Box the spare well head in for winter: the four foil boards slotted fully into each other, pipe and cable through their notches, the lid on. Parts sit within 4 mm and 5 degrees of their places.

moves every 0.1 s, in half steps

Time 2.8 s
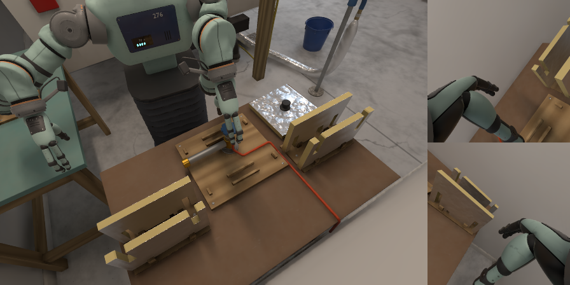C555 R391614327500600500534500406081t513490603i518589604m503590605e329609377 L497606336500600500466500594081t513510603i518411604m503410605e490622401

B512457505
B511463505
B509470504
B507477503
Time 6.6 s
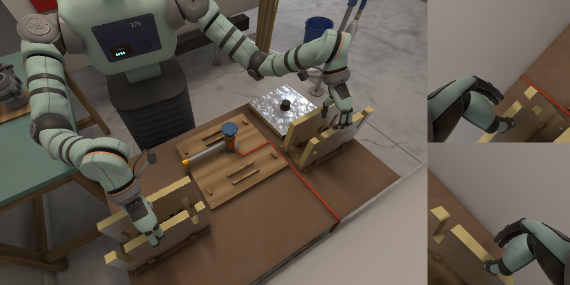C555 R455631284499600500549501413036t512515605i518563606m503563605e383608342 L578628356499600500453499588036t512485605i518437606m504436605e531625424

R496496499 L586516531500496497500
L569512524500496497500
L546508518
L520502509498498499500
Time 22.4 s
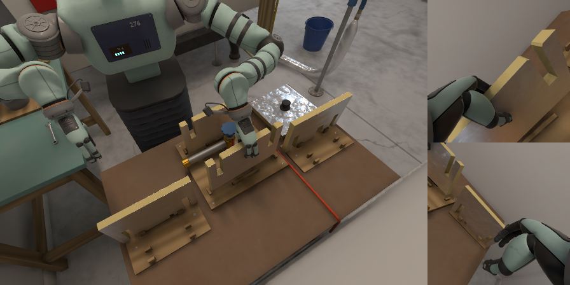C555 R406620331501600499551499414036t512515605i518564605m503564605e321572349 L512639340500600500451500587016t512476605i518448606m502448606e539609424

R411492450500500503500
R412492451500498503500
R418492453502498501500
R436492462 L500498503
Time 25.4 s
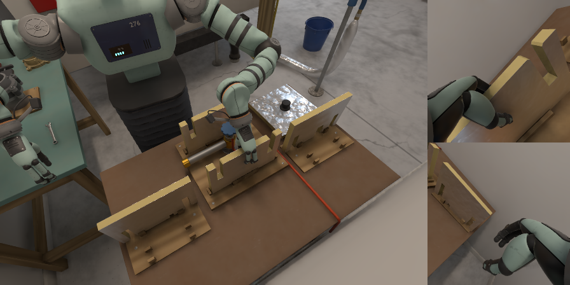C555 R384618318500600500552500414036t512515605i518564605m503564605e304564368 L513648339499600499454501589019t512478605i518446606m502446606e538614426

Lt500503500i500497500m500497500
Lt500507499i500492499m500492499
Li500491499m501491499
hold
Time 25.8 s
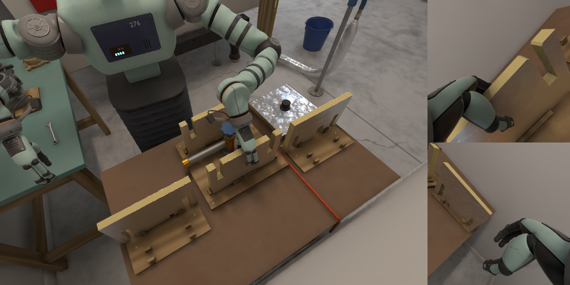C555 R384618318500600500552500414036t512515605i518564605m503564605e304563369 L513648339499600499454501589033t512484605i518438605m503438605e538614426

hold
Li500499500
Lt501500500
L499486502
L499464502
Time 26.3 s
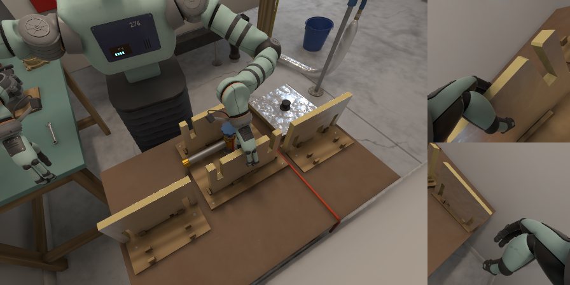C555 R384618318500600500552500414036t512515605i518564605m503564605e304563369 L513647339499600499454501589037t513485604i518436605m503436605e538613426

L500442503
L500424503
L488418496
L469424485
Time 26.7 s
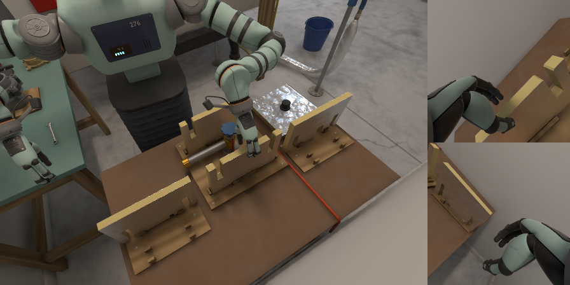C555 R384618318500600500552500414036t512515605i518564605m503564605e304563369 L512632339499600498454501589036t513485604i518436605m503436605e540606422

L446446472
L424478462
L412500455
L410504454500498500500
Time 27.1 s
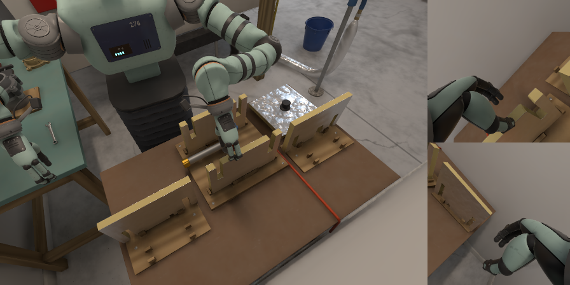C555 R384618318500600500552500414036t512515605i518564605m503564605e304564368 L496626331499600499453501588036t513485604i518436605m503436605e532603407

L409504456
L411506457500500500500
L411506457
L409506456
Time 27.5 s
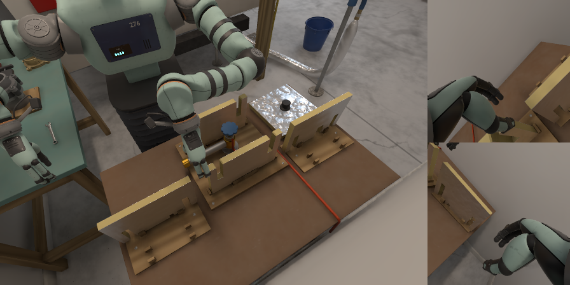C555 R384618318500600500552500414036t512515605i518564605m503564605e304563369 L476628320500600500453500588036t513485604i518436605m503436605e517602393

L410504454
L412504455500498500500
L413506456
L413506456
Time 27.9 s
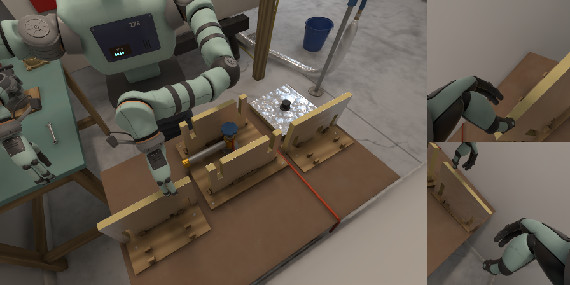C555 R384618318500600500552500414036t512515605i518564605m503564605e304563368 L456630309500600501452499588036t513485604i518436605m503436605e497600382

L425504464
L447502475
L470500487
L490498498
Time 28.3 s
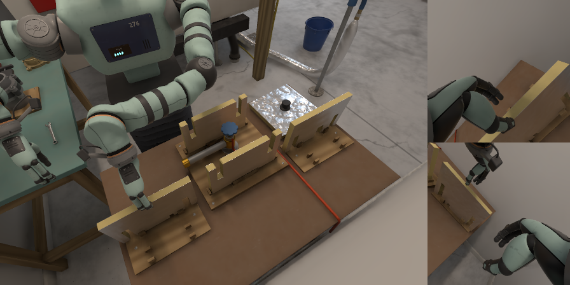C555 R383618318500600500552500414036t512515605i518564605m503564605e304564368 L443631303500600501452499588036t513485604i518436605m503436605e483596378

hold
hold
hold
hold
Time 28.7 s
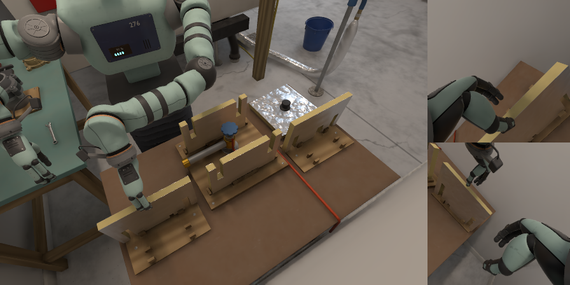C555 R384618318500600500552500414036t512515605i518564605m503564605e304563368 L443631302500600500452500588036t513485604i518436605m503436605e483597378

L500514503t500497500i500502500m500503500
L502532501t500498500i500501500m500501500
L502542504500498500500t500494500i500504500m500502500
L502548504t500497500m500503500
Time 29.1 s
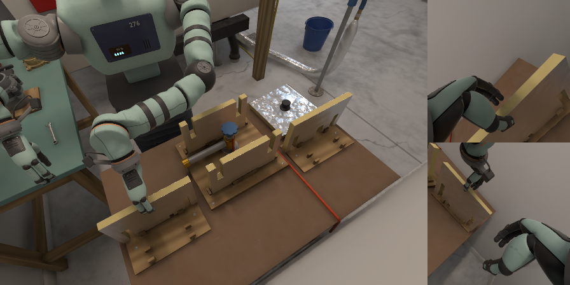C555 R384618318500600500552500414036t512515605i518564605m503564605e304564368 L443639302500600501451500587031t513482604i518439605m503438605e482600379

L502550504t500497500i500502500m500502500
L502548504t499500500i500501500m500502500
L502542504
L502530504497500500500t500501500
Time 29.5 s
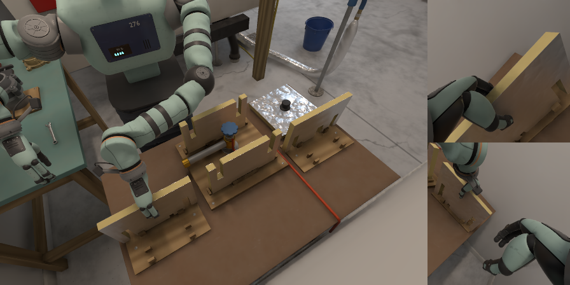C555 R384618318500600500552500414036t512515605i518564605m503564605e304563368 L443649302500600500451500587028t512481604i518440605m503440605e481605381

L500514503
L500502503
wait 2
L502496504
Lt500496500i500502500m500502500
Li501502500
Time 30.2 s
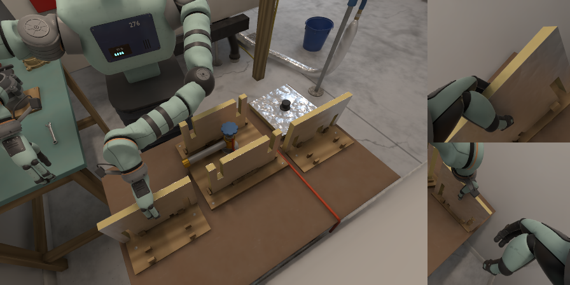C555 R384618318500600500552500414036t512515605i518564605m503564605e304563368 L443651302500600500451500587028t513481604i518441605m503441605e481606381

Lt500496500
Lt501496500i500502500m500502500
hold
Lt500498500i500502500m500502500
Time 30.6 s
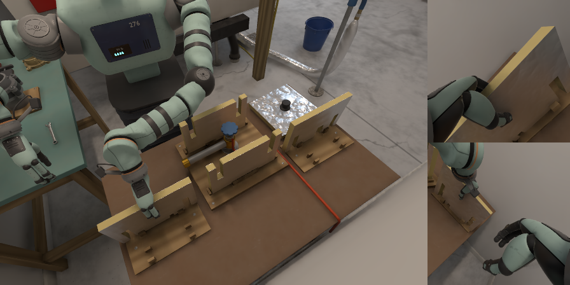C555 R384618318500600500552500414036t512515605i518564605m503564605e304563368 L443651302500600500451500587020t513476604i518443605m503443605e481606381

Lt500499500i500502500m500502500
hold
Lt500499500i500502500m500502500
Lt500497499
Lt500496499i500502500m500502500
Lt500495499
Lt500495499m500502500
hold
Lm500502500
Lt499496499i499502500
L502496504
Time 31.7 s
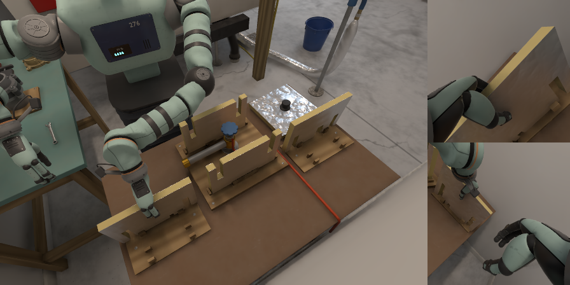C555 R384618318500600500552500414036t512515605i518564605m503564605e304563368 L443651302500600499451500587017t513474604i518445606m503445606e481606381

hold
hold
hold
L502476504
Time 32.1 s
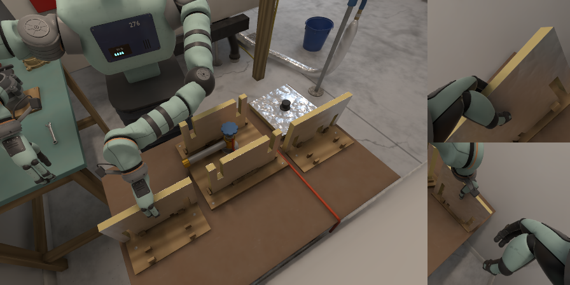C555 R384618318500600500552500414036t512515605i518564605m503564605e304563368 L444650302500600500451500587017t513474604i517445606m503445606e481606381

L502452504e506476492
L505430506500506500500
L512414511500512500500
L517406517500520500500
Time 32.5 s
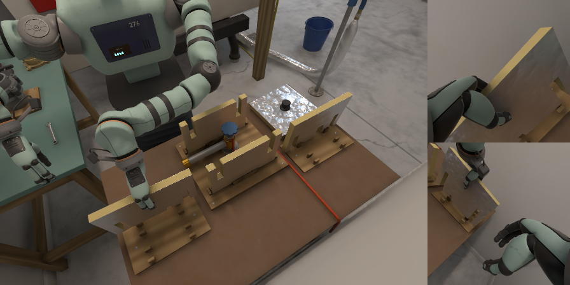C555 R384618318500600500552500414036t512515605i518564605m503564605e304563368 L445634304500600499457501590017t512474604i517445606m503445606e486600380

L521400522501528498500
L524398524503530500500
L526398523502532501500
L529402528502532501500
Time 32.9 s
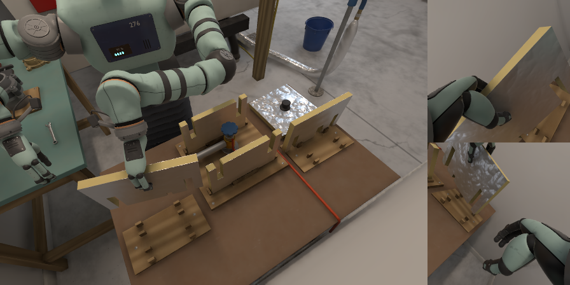C555 R384618318500600500552500414036t512515605i518564605m503564605e304563368 L450613308500600499479500598017t512474604i517445606m503445606e496593380

L536410532501534498500
L546432542500534500500
L558454553502534501500
L570476561503536500500
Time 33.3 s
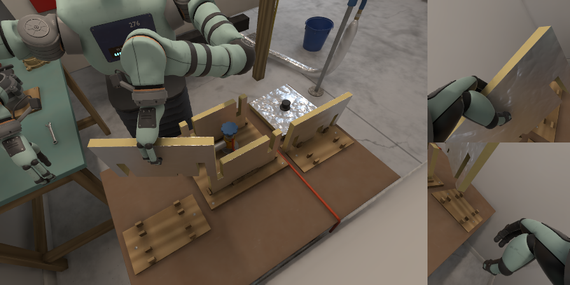C555 R384618318500600500552500414036t512515605i518564605m503564605e304563369 L461600318500600499505501600017t512474604i517445606m503445606e510590385

L576492566503536500500
L578500570502536501500
L577502571502536501500
L577502571503536500500
